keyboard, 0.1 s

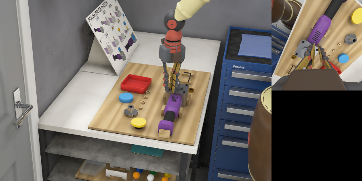R 158 846 1600, 0 100 0, -94 0 -35, 14. Base. Camera 943, 1 48 88, 100 -2 0

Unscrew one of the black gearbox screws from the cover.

> a2 e12
